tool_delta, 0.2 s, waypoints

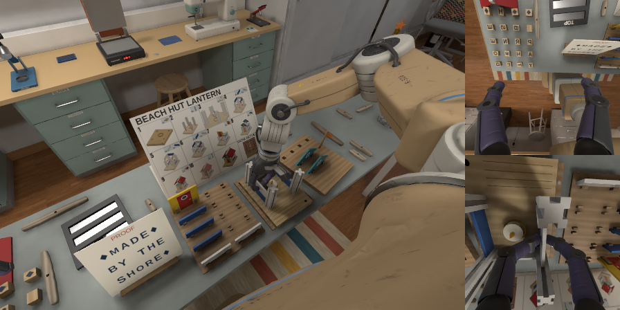R 91 612 410, -7 100 -5, -83 -9 -55, 2, tips 0 -9 146, 0 10 147. L -378 334 43, 0 100 0, 79 0 62, 126, tips 0 75 146, 0 -74 147. Base. Head -38 48. Camera 679, 0 75 67, 100 0 0

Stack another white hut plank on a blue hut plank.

R500500500500500500508t500495500i500505500 L500500500 B500500500
